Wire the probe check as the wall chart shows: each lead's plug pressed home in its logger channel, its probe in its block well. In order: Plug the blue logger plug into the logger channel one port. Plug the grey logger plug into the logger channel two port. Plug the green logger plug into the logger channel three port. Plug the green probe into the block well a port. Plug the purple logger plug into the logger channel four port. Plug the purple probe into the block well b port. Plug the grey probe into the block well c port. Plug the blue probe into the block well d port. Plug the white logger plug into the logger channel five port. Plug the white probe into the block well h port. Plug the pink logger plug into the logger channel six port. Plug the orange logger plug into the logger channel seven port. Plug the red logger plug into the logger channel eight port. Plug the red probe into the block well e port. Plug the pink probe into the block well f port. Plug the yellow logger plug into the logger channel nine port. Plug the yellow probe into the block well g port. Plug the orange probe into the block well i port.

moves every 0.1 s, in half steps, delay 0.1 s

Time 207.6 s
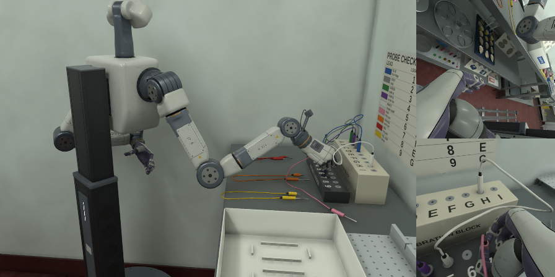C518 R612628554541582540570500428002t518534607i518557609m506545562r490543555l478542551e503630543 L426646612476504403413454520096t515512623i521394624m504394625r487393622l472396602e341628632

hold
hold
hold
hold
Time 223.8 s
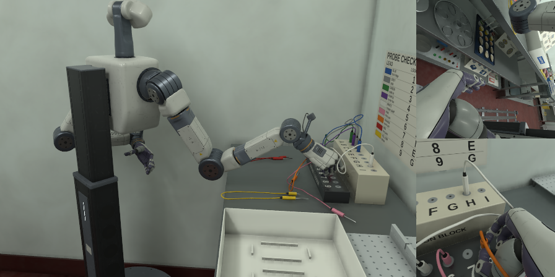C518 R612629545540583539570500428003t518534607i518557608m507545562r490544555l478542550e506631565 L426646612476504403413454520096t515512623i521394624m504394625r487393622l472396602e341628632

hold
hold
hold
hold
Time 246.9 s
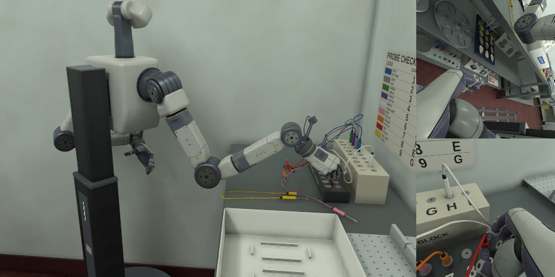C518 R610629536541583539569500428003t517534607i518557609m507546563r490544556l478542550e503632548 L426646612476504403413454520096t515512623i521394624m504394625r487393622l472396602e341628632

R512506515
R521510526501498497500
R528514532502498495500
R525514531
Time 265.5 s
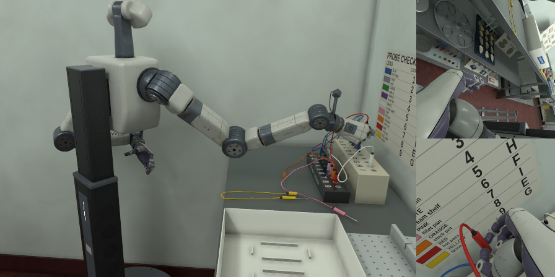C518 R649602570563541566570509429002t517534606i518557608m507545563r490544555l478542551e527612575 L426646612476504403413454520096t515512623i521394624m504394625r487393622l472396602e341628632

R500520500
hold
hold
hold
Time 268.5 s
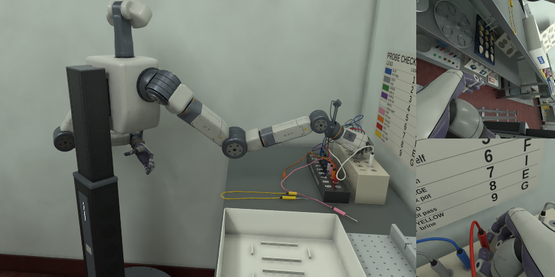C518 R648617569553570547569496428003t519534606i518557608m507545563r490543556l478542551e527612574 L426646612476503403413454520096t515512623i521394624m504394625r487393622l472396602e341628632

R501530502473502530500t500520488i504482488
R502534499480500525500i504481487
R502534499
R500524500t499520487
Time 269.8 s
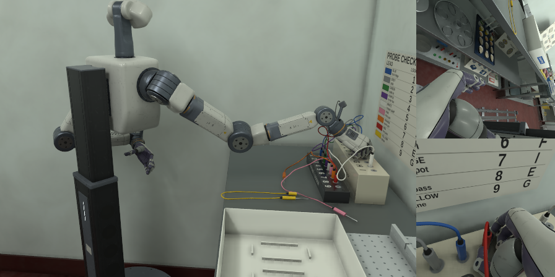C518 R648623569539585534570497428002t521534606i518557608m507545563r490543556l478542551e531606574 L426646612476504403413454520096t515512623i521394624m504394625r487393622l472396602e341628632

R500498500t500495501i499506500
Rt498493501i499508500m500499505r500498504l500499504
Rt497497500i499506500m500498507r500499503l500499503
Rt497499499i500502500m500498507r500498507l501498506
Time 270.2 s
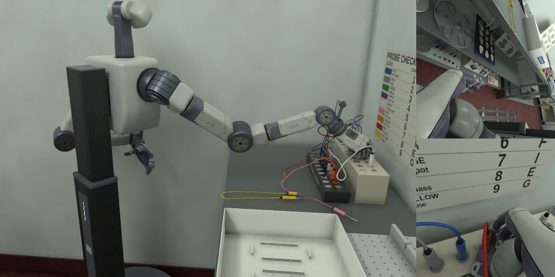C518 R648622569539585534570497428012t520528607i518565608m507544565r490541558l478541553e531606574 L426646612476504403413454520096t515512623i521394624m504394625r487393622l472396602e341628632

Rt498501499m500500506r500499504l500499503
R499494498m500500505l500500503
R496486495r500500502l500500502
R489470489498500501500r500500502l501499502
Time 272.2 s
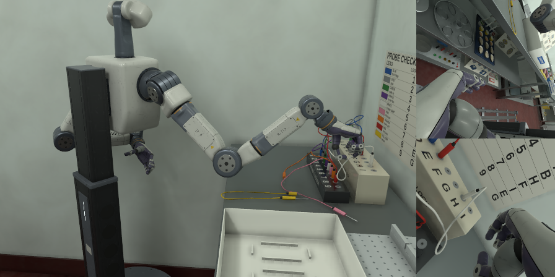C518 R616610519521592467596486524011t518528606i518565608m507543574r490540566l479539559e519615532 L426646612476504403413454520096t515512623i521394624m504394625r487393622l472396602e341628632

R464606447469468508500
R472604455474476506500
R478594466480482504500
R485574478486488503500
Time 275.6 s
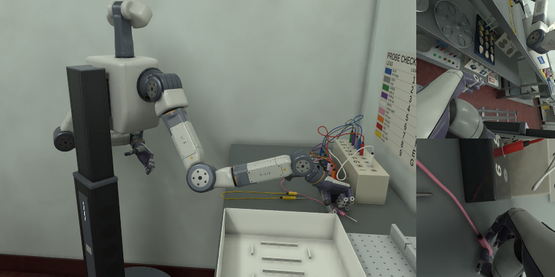C518 R609650504528583451587500550002t518534606i518558607m507543572r490540563l479539557e497626522 L426646612476504403413454520096t515512623i521394624m504394625r487393622l472396602e341628632

Rt501509496i502492496m500500497r500500497
Rm500500497l500500498
R500498500m500500497r500500497l500500498
R500492500
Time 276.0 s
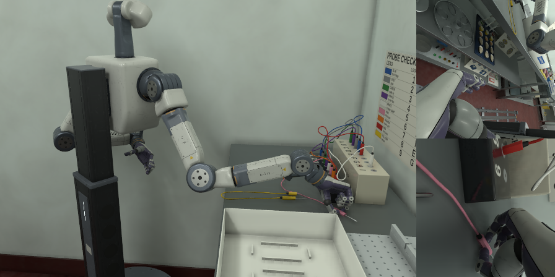C518 R609650504528583451587500550002t518534606i519558608m507543568r491540560l479539555e497626522 L426646612476504403413454520096t515512623i521394624m504394625r487393622l472396602e341628632

R498480501502500499500i501491495m500500497r500501497l500501498e503500503
R495462504
R488448520508504499500
R479438538516510496500m500501498r499501499l500501499
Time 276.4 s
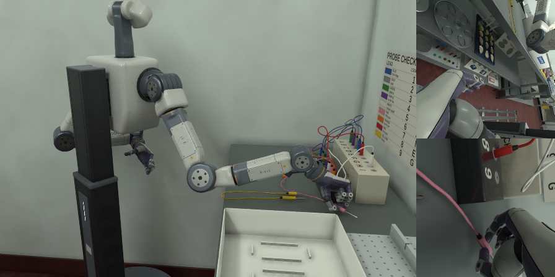C518 R609645505528583452587499550002t518534606i519558608m507543565r491541557l479540552e498626523 L426646612476504403413454520096t515512623i521394624m504394625r487393622l472396602e341628632

R471440563528520494500
R463444586538526492500
R457452605544532491500t501511495i501490494m500501499r500502499l500501499
R454456613548534490500t501513493i501488492e487540599
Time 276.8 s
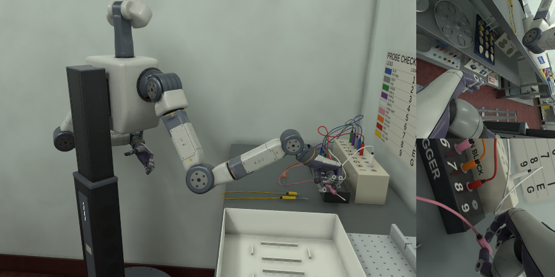C518 R603634518527590465592487537002t518534606i519558608m507544563r490542557l478541552e497629528 L426646612476504403413454520096t515512623i521394624m504394625r487393622l472396602e341628632

R453460617549536489500t502515492i502486491e486538613
R453460617551536489500t502516491i502484490e483532621
R453458615549534489500t503517490i500482488e477524601
R456454612549534489500t504519489i503481487e472516565
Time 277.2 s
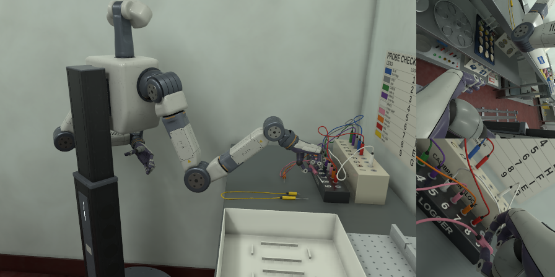C518 R593626541528595490596472508002t517535606i519558608m507545563r490543556l478542551e493636548 L426646612476503403413454520096t515512623i521394624m504394625r487393622l472396602e341628632

R464446596549534487500e480508525
R479434573547532488500t503519488e503500503
R499416546545530489500e537488513
R518398519542528492500
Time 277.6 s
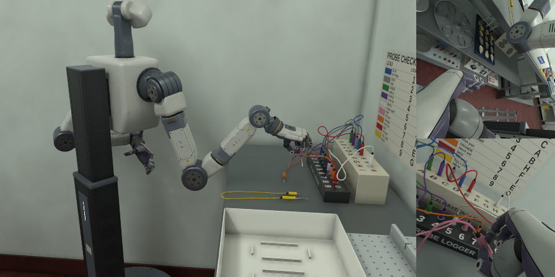C518 R587615559536592512592467477002t519534607i518557608m507545563r490543556l478542551e490638557 L426646612476504403413454520096t515512623i521394624m504394625r487393622l472396602e341628632

R538392498542528492500t500516490i503486491
R554398485543530490500t500512493i502490494m500500499r500501499l500500499
R572418476545532489500t500509494i502492495
R590438473547532488500
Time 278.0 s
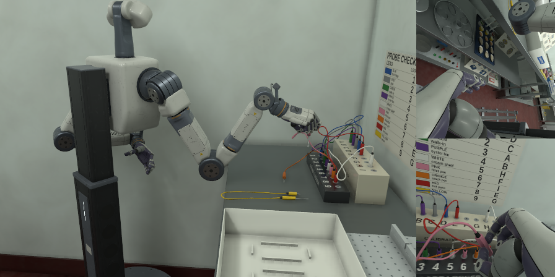C518 R595595559546584530583472452002t519534607i518557608m507545562r490544555l478542550e505631564 L426646612476503403413454520096t515512623i521394624m504394625r487393622l472396602e341628632

R607458471547534488500t500511494i502490494l500500501
R618470473547534488500t501513493i502488493m500500501r500499501
R622480476543532490500t501515491i502487491
R620488479539528489500t501517490i503485490l501500500
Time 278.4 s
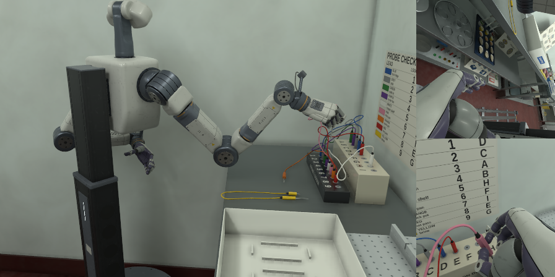C518 R616586555559569543568486428002t519534607i518557608m507545562r490543556l478542551e519620573 L426646612476503403413454520096t515512623i521394624m504394625r487393622l472396602e341628632

R608498486531522490500t502519488i504483488
R592508494523518493500t502520487i503482487
R567516502514512497500t502521487i503481487
R542518507506506498500
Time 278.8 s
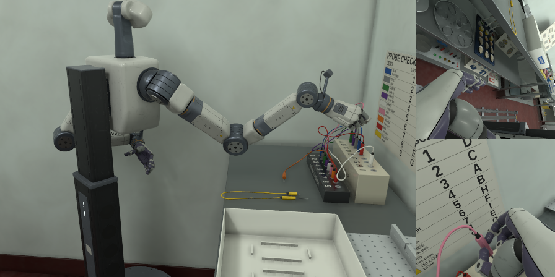C518 R636586553567557547558499418002t518534607i518557608m507545563r490543556l478542551e528610577 L426646612476503403413454520096t515512623i521394624m504394625r487393622l472396602e341628632

R520516507
Rt502520488i504482488
Rt501515491i502486491m500500499r499501499
Rt501511494i502490494l500500499
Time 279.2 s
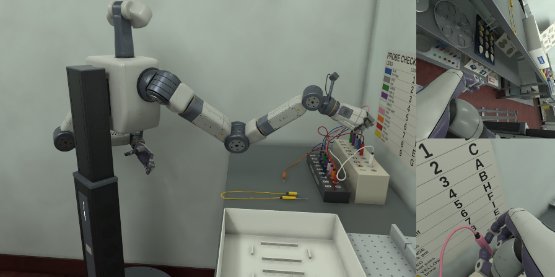C518 R640588554568556547556500417002t518534607i518557608m507545563r490543556l478542551e529608578 L426646612476503403413454520096t515512623i521394624m504394625r487393622l472396602e341628632

hold
Rt501510495
Rl500500501
hold
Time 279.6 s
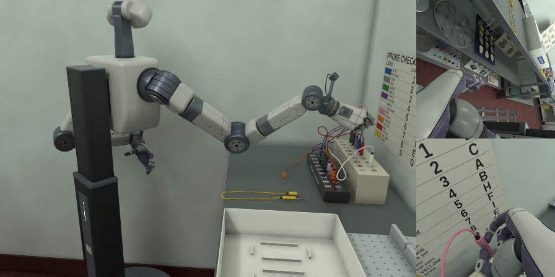C518 R640588554569556546556499417002t518534606i520557608m507545562r489544555l478542550e529608578 L426646612476504403413454520096t515512623i521394624m504394625r487393622l472396602e341628632

R501500502502502499500
R510504509505502496500
R523508519509500494500
R532516528512500491500
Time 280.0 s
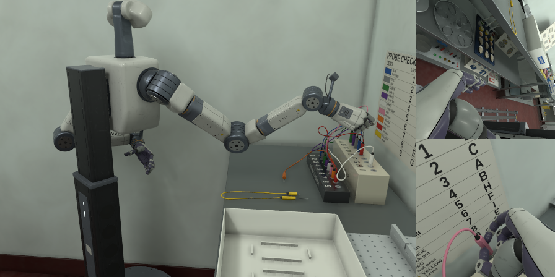C518 R641588555570554547556500417002t518534606i520557608m507545562r489544555l477542551e529608578 L426646612476504403413454520096t515512623i521394624m504394625r487393622l472396602e341628632

R536522531513500490500
R527538524510500492500
R513550512
R503558503
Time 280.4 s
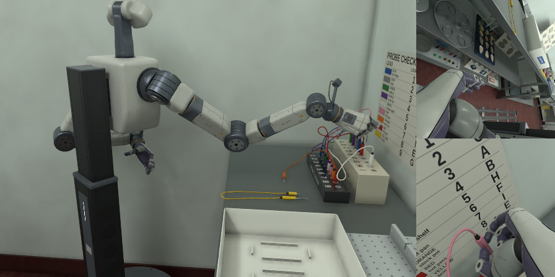C518 R647593560572547551556503417002t518534606i520557608m507545562r489544555l477542551e529608580 L426646612476503403413454520096t515512623i521394624m504394625r487393622l472396602e341628632

R500554500
R500544500
R500532500
R500518500
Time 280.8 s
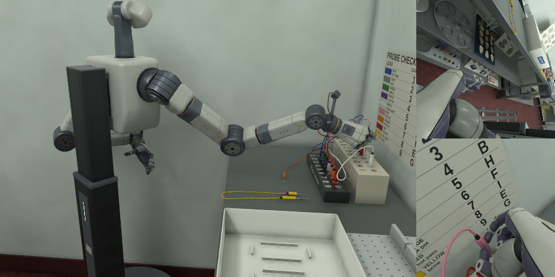C518 R648603560572547551556503417002t518534606i520557608m507545562r489544555l477542551e526612580 L426646612476504403413454520096t515512623i521394624m504394625r487393622l472396602e341628632

hold
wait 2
R498504501501500502500
R498506501
R499510498
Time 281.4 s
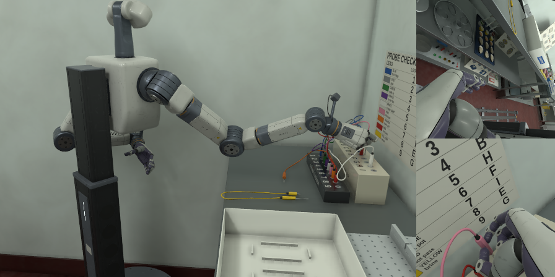C518 R647605560572547551556503417002t518534606i520557608m507545562r489544555l477542551e525613580 L426646612476504403413454520096t515512623i521394624m504394625r487393622l472396602e341628632

R499512498
R500512500
R500512500
R500512500
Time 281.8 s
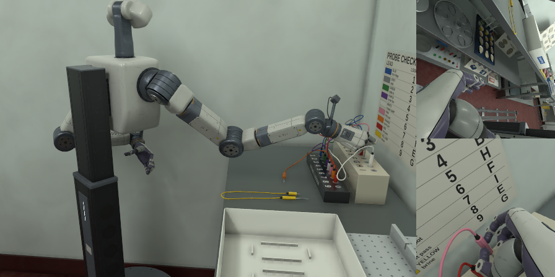C518 R647607560572547551556504417002t518534606i520557608m507545562r489544555l477542551e524613579 L426646612476504403413454520096t515512623i521394624m504394625r487393622l472396602e341628632

R500510500t503510496m500500501r500499500l501500500
R500506500
hold
hold
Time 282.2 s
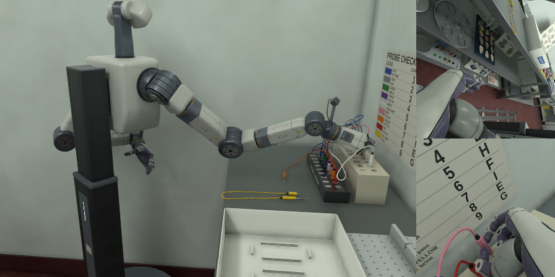C518 R647609560572547551556504417002t518534607i520557608m507545562r490543556l478542551e524614579 L426646612476504403413454520096t515512623i521394624m504394625r487393622l472396602e341628632

hold
R500502500t500510494i500490494
R501512502
R499522503499500503500
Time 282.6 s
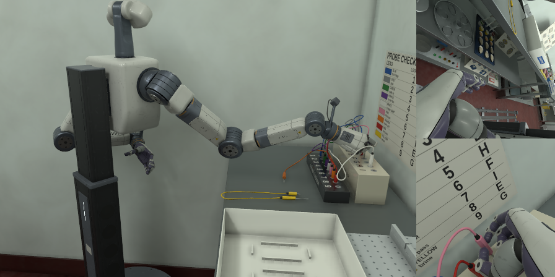C518 R647609560572547551556504417002t518534607i519557608m507545563r490543556l478542551e524614579 L426646612476504403413454520096t515512623i521394624m504394625r487393622l472396602e341628632

R499528503492500514500
R500526500484500526500t502513494i503488493
R500522500482500531500t502515493i503486492
R501524502483498528500t502517491i502485490
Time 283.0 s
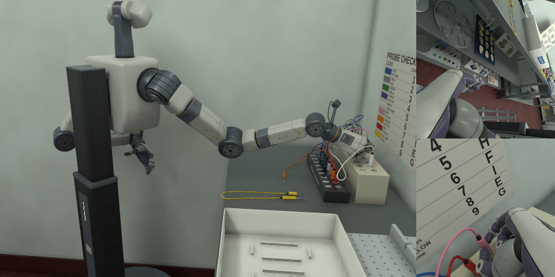C518 R647613560568555548556504417002t518534606i519557608m507545563r490543556l478542551e525613579 L426646612476504403413454520096t515512623i521394624m504394625r487393622l472396602e341628632

R502518499485498523500t502518490i500483489
R500524500485498523500t503520488i503481486
R500530500487500522500t502521487i503480486
R501536502487500522500
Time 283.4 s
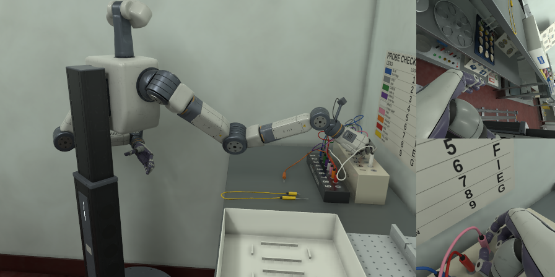C518 R647615560559569542556503417002t519534607i518558609m507545563r490543556l478542551e528609578 L426646612476504403413454520096t515512623i521394624m504394625r487393622l472396602e341628632

R501536502
R501528502
hold
hold
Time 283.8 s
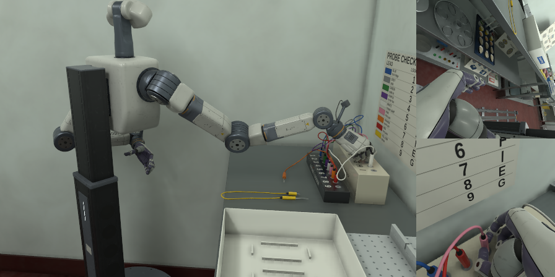C518 R647620560552576538556503417002t519535606i519558609m507545563r490543556l478542551e530608578 L426646612476503403413454520096t515512623i521394624m504394625r487393622l472396602e341628632

hold
R501504502t500511494i501489493
R501500502t500501500i500499500
R500498500t501498500i501502500
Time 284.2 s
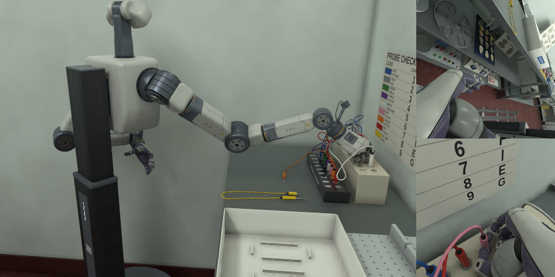C518 R647620560552576538556503417002t519535606i518558609m507545563r490543556l478542551e530608578 L426646612476504403413454520096t515512623i521394624m504394625r487393622l472396602e341628632

Rt501495501i500504500
Rt500492501i500509499m500499503r500499502l500499501
Rt499493501i499507499m500499506r501497503l501497503
Rt498498499i499504499r500498506l500499504
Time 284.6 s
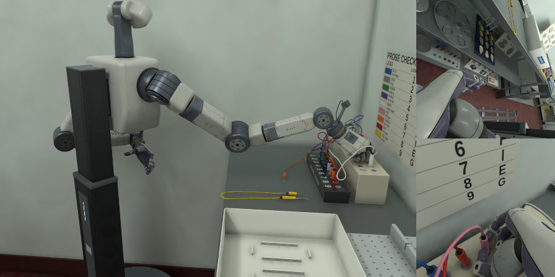C518 R647620560552577538556504417009t519530607i518562609m507545563r490543556l478542551e530607578 L426646612476504403413454520096t515512623i521394624m504394625r487393622l472396602e341628632

Rt498501499i499500500m499500506r500499504l501499503
R500500500t499502499m499500505r500500503l501499506
R497496499t499492500i499508499m500499505r500500502
R494488496i499509499m500500502r500500502
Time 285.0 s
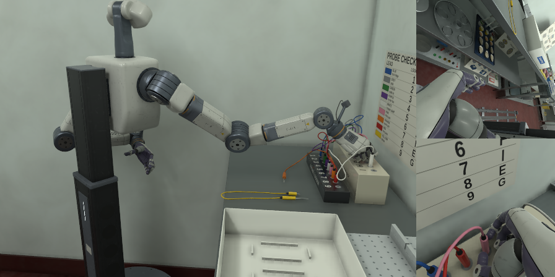C518 R647620560552577538556504417013t517528607i517566608m506544571r490541561l478539556e530607578 L426646612476504403413454520096t515512623i521394624m504394625r487393622l472396602e341628632

R484474491t499493500m500500502r500500502
R472458489r500500502
R457446489498498501500r500500502
R441438493r500500502
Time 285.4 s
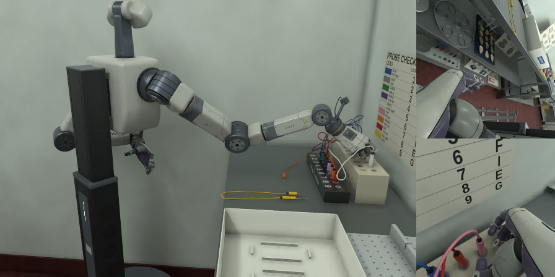C518 R644616558552577538555504417025t517520607i517575607m506544574r490540564l479539559e529608578 L426646612476504403413454520096t515512623i521394624m504394625r487393622l472396602e341628632

R429444495494492502500
R423458496486484503500
R427476490476474505500
R435490482468464506500
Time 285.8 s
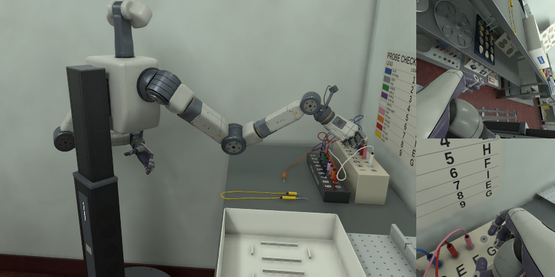C518 R632605557550578537559501419025t516520607i516575607m506544574r490540566l479539559e526612580 L426646612476503403413454520096t515512623i521394624m504394625r487393622l472396602e341628632

R440500474462456506500
R443506469460452507500
R445508468458452508500
R445506468458450508500
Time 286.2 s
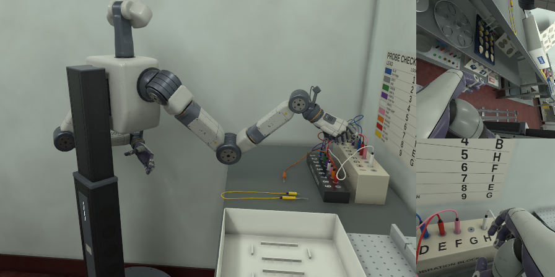C518 R619605552538588529578486439025t516519607i516575607m506544574r490540566l479539559e521619572 L426646612476504403413454520096t515512623i521394624m504394625r487393622l472396602e341628632

R445504470456450509500
R445504470458450508500
R445508470458450508500
R445512468458450508500
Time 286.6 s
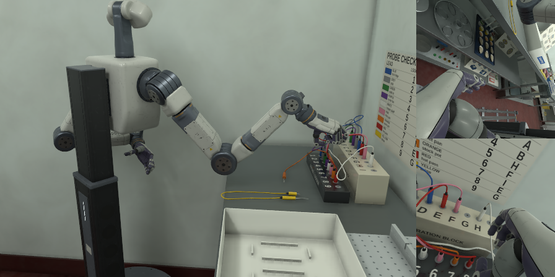C518 R608606546527596513594478473025t516519607i516575607m506544574r490540566l479539559e516624558 L426646612476504403413454520096t515512623i521394624m504394625r487393622l472396602e341628632

R443516469455450507500
R443520469457450506500
R443528471458452508500
R443538471458452508500
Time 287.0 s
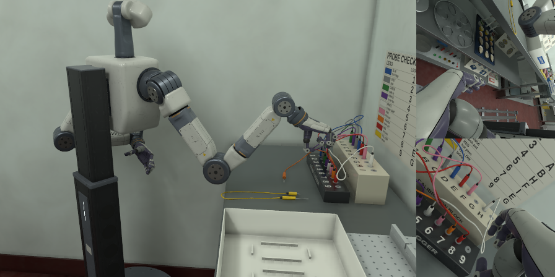C518 R597609539522597492597479511025t516519607i516575607m506544574r490540566l479539559e509627544 L426646612476504403413454520096t515512623i521394624m504394625r487393622l472396602e341628632

R443552471458452508500
R441566469458450508500
R445580470460454507500
R453588473464460506500
